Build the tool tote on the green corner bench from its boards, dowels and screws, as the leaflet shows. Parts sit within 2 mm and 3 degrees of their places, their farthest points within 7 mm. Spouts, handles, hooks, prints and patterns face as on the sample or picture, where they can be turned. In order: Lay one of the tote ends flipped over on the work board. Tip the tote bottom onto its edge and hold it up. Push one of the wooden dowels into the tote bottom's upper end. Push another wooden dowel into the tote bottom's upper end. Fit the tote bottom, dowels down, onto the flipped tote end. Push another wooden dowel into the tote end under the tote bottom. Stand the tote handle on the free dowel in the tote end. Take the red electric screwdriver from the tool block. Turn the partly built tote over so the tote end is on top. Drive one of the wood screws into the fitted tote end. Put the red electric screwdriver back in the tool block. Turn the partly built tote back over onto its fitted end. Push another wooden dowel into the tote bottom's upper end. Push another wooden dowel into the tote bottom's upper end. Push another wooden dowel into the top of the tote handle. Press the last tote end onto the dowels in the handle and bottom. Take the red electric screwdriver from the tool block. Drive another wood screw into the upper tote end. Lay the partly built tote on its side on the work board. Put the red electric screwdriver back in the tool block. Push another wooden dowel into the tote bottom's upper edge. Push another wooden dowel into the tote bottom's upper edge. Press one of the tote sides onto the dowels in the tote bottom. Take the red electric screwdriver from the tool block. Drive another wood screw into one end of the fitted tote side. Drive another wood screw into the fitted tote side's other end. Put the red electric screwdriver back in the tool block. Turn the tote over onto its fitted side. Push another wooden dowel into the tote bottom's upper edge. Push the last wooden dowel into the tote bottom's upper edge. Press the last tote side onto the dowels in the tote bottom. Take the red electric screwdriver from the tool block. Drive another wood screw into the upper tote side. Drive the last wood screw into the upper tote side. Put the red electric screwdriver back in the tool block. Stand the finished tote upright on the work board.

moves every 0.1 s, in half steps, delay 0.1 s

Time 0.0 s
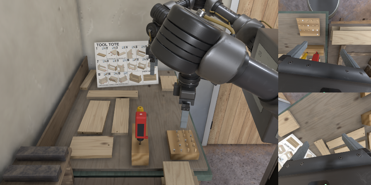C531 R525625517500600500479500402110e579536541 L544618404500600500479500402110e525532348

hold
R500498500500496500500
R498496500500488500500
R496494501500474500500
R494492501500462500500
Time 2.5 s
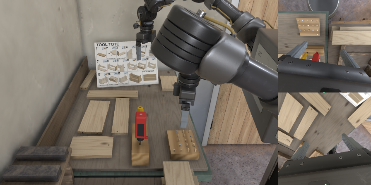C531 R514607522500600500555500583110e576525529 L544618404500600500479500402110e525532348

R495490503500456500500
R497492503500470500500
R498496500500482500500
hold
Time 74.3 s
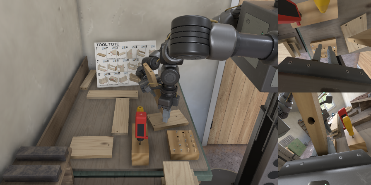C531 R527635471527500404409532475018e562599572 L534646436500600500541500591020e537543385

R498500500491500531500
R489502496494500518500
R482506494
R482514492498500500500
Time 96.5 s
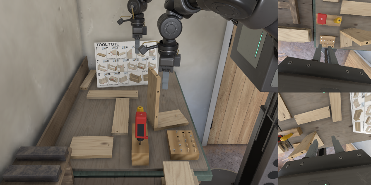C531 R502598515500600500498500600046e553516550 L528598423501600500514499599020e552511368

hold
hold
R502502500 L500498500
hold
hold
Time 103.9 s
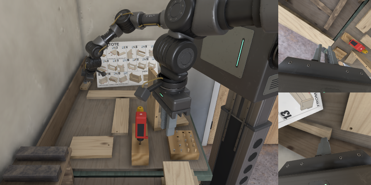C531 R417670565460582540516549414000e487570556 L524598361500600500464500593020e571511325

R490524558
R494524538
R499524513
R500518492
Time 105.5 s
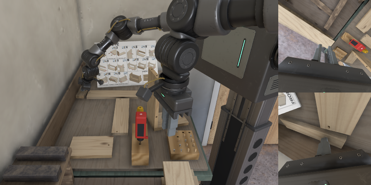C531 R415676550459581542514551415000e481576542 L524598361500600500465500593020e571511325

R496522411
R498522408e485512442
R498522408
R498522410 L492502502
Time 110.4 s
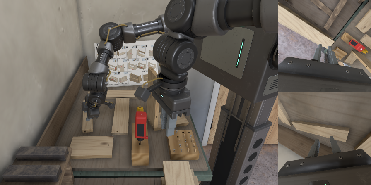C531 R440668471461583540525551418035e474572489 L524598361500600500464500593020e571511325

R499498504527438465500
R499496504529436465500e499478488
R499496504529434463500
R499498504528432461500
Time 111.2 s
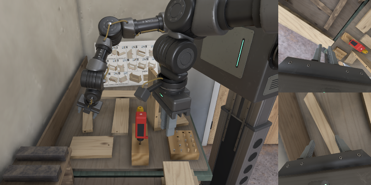C531 R439667473468586539594535498068e473565487 L524598361500600500464500593020e571511325

R499496504522430462500
R499498506522430462500
R497496505522430462500e498500502
R498498502522430462500
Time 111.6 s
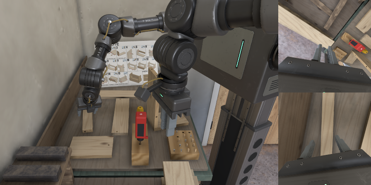C531 R439667474472588539587506548068e473563487 L524598361500600500464500593020e571511325

R499498504520430463500e499502504
R499496504520430463500
R499496504518430463500e499500504
R499498504518428463500
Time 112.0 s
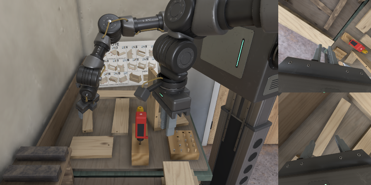C531 R438666475476589539552477582068e473563488 L523598361500600500464500593020e571511325

R499498504516428464500
R499496504516428464500e499498504
R499496504516428462500
R499498506516428462500e499506504
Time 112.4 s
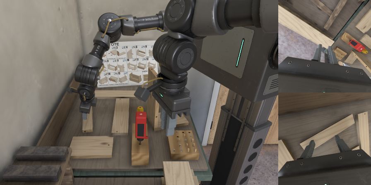C531 R438665476480590539499460592068e473562488 L524598361500600500464500593020e571511325

R497496505514428462500
R499498504512428462500e501496504
R498496502510426463500
R499496504512426462500e500500502
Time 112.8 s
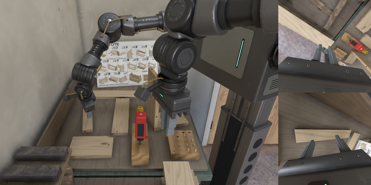C531 R438665477484591539445459573068e473562488 L524598361500600500464500593020e571511325

R499496504512426462500
R499498504510428463500e500502498
R499498504508428463500
R499498506507430466500e498496502
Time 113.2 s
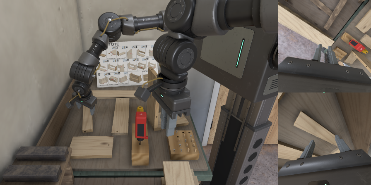C531 R437664477488592539408475531068e473562488 L524598361500600500464500593020e571511325

R499502506506438470500e499506506
R498512509504450474500
R497524513504468483500
R497534515502484491500e503530503
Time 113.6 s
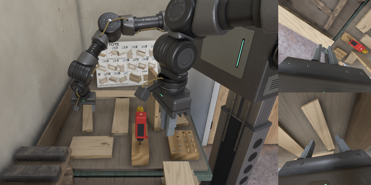C531 R437665479492592538401496488068e473563489 L524598361500600500464500593020e571511325

R497532515e502530510
Re499520506
hold
hold
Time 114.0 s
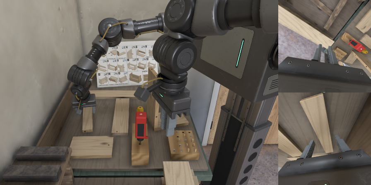C531 R437671481493592538402500481068e473568489 L523598361500600500464500593020e571511325

hold
hold
hold
R501516506500498500500
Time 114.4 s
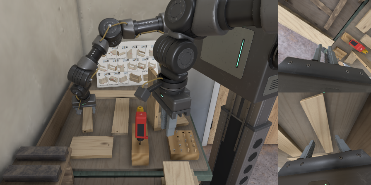C531 R437671481493592538402500481068e473568489 L524598361500600500464500593020e571511325

R501530512
R501538514e504540509
R499534513
R499534515
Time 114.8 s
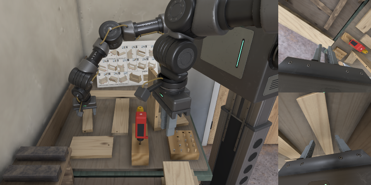C531 R437675483492592538402500480068e474572490 L524598361500600500464500593020e571511325

R497528513
R500518508
hold
hold
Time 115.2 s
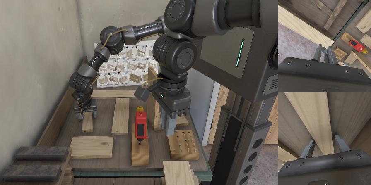C531 R436681486492592538402500480068e475577491 L524598361500600500464500593020e571511325

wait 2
R500500500500500500460
R500500500500500500460
R500500500500500500460
R500498500500500500460
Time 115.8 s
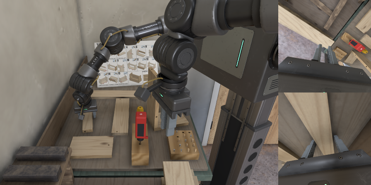C531 R436681486492592538402500480054e475577491 L524598361500600500464500593020e571511325

R500498500500500500490
R500498500500500500490
R500500500500500500490
hold
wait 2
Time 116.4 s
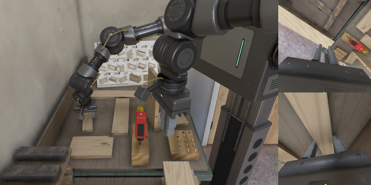C531 R436681486492592538402500480050e475577491 L524598361500600500464500593020e571511325

hold
hold
hold
R500478500
R502456500
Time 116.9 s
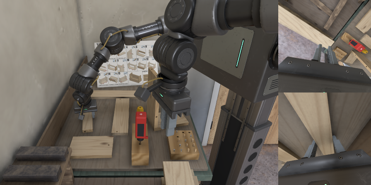C531 R436681486492592538402500480050e475577490 L524598361500600500464500593020e571511325

R504436499
R512426497
R525410494
R537398492
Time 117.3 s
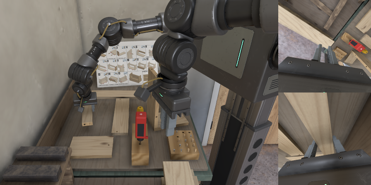C531 R438668485492592538402500480050e473568495 L523598361500600500464500593020e571511325

R543392490e496410528
R545390490e503396512
R545388490e509390504
R545390490e515394505
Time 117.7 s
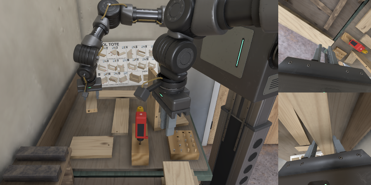C531 R446647483492592538402499480050e472550501 L523598361500600500464500593020e571511325

R545390490e522392499
R547390489e528394498
R547390489e536394496
R545390490e539402499
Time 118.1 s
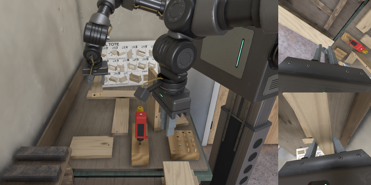C531 R455625481492592538402500480050e476528502 L523598361500600500464500593020e571511325

R545390490e545402498
R543394490e549406497
R535412492e543426499
R527438494e531452501
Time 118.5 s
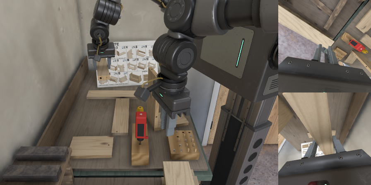C531 R464603479492592538402500480050e484509502 L524598361500600500464500593020e571511325

R513466495 L500500500
R503488497
hold
hold
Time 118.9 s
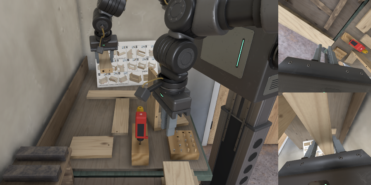C531 R466597478492592538402500480050e489502502 L524598361500600500464500593020e571511325

hold
hold
R502498500
R502498500
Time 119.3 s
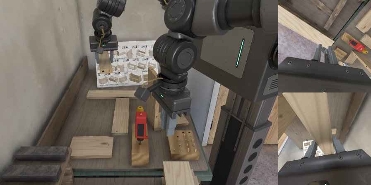C531 R466597478492592538402500480050e489502502 L524598361500600500464500593020e571511325

R502498500
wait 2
B499500500
B491500496
B476500488
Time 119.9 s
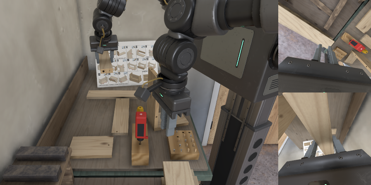C531 R466597478492592538402500480050e489502502 L524598361500600500464500593020e571511325

R507496505 B462501481
B453501476
B450501476
B455501479
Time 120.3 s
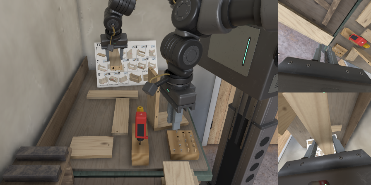C531 R480598491495592539401501485050e505502515 L531599371501600501469500595020e578511333

B466501484
B481500491
B493500493
B493500482
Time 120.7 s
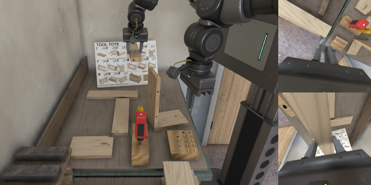C531 R499596506495592538401499490050e522502526 L544597383499600500474500597020e585511341

B485501464
R511494512 L509492512 B476501448
B472502440
R520494514 B470502436
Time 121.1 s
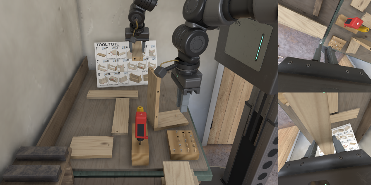C531 R505598519501592540400501500050e534502539 L538599392501600501483499599020e579511349

B472502442
B478501454
R486502485 L487510487 B485501469
B493500486
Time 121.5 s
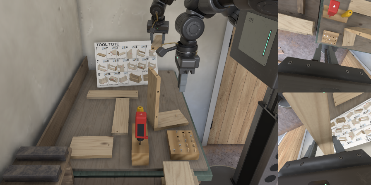C531 R533597548506592538402500518050e560502561 L542597417500600500502500600020e571511365

R492500494 L497502495
hold
hold
L502500500
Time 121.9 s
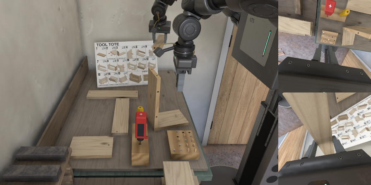C531 R534597549508592538402500520050e564502562 L541598418500600500504500600020e570511367

hold
hold
hold
hold
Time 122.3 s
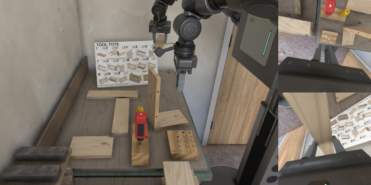C531 R534597549508592538402500520050e564502562 L541598419500600500504500600020e570511367

R506506488493498497500 L502500500500500500490
R511512477485496495500
R516520462474494494500
R520526450467492491500 L500502502
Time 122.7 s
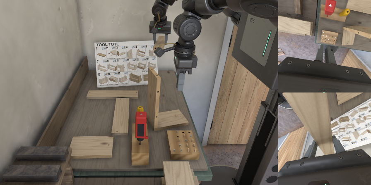C531 R535598547509593535402502519050e564503564 L541598418500600500504500600010e570511367

R523530446463492490500 L507516511500504500500
R524532443461492490500 L513534522500508500500
R524530441461492490500 L520558536500516500500
R524530441461490490500e496558556 L527576549500520500500
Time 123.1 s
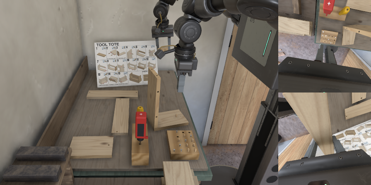C531 R539604536513599511401512511050e564509573 L542602420500600500507500600010e568513368

R522528442461490492500e496564554 L533588554500522500500
R522528444459492493500e501560551 L531590557500522500500
R524528443460492495500 L533592556500522500500
R524526443460492495500 L535592556502522500500
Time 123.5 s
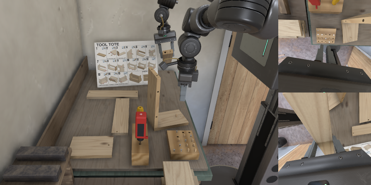C531 R544610524519597485402519500050e564520583 L548618431500600500521500598010e560523377

R522524442460492497500 L535588556502522500500
R524526441458492497500 L533590556502524502500e470566566
R524526441459494499500 L533590556500524502500
R522524444459494499500 L533592556500522500500
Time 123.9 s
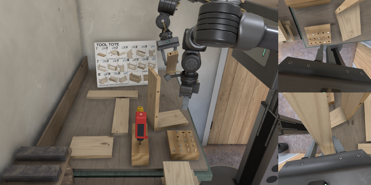C531 R548616512523589460403520489050e565532591 L555637442501600500537499593010e553536389

R523522446459494501500 L533588556500522500500
R522524444459494501500 L532586552502520500500
R522524442459496501500 L526568541502518502500
R522524444460496503500e503570514 L519550529500512502500
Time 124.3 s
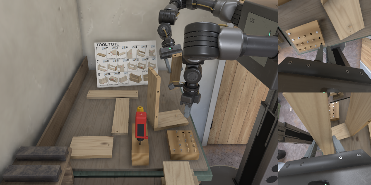C531 R553621501525574438403516480050e565546596 L562655454501600500551499586010e549552404

R522522444458498503500e504570509 L510526516500506500500
R523522446458498503500e503574503 L505510505500502500500
R520524450462498502500e501574496
R517526457466498504500e500566492 L500498498
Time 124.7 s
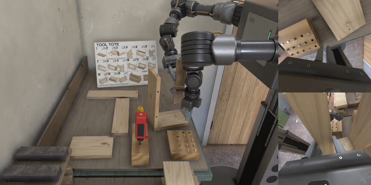C531 R557626490525554420404507474050e566560598 L564662458501600500555499583010e549558409

R512532471478498503500e497550488
R509538486
R503524495
R502510500498500500500 L500498500
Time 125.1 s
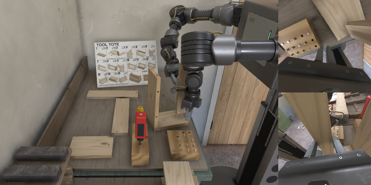C531 R559632484526541412404501472050e566571596 L564662457500600501555499583010e549558409

hold
hold
hold
R496496501504500501500
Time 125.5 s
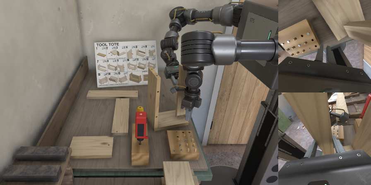C531 R560633484526540412404500472050e566572596 L564662458500600500555499583010e549558409

R495492503509500502500
R497494503507500503500
hold
R500500500
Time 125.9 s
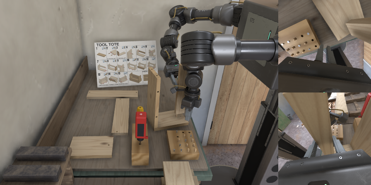C531 R559632484525544414404500472050e565570596 L564662458500600500555499583010e549558409

hold
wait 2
R500504498
R502510498500500502500
R502514500
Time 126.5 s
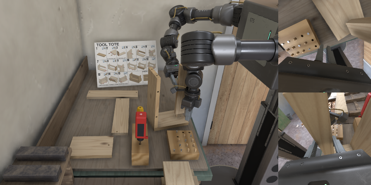C531 R559633484525544414404500472050e565570596 L564662458500600500555499583010e549558409

R500514500
R500514500
R500514500
hold
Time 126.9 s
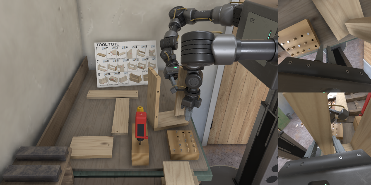C531 R559635484525544414404500472050e565571595 L564662458500600500555499583010e549558409

hold
R500506498
hold
hold
L498482502500506500500
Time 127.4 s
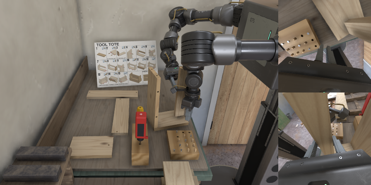C531 R559636484525544414404500472050e565572595 L564662458500600500555499583010e549558409

L497460507500512500500
L495430513500518500500e502432508
L494410520500524500500
L493398522500528500500
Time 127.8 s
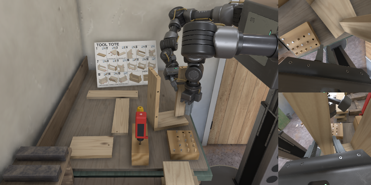C531 R559636484525544414404500472050e565572595 L563652459500600501563499578010e549551410

L495396522500530500500
L492394520500530500500
L492394520500530500500
L493394522500528498500e529414502
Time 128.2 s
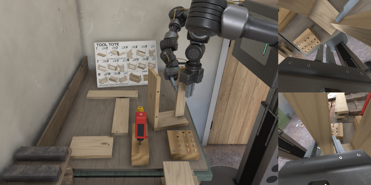C531 R559636484525544414404500472050e565572594 L562631464500600501578500563010e552533411

L493394522500528498500e533416503
L492396526500530500500e534424507
L489404533500532500500e534432515
L484432557500532500500e528454543
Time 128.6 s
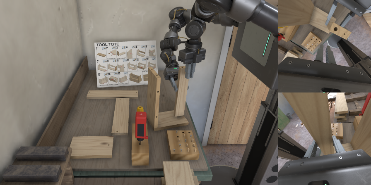C531 R559636484525544414404499472050e565572595 L561609469500600500589500545010e558517412

L478464577500528500500e521478567
L482496568500520500500
L487516542500512500500
L495524515
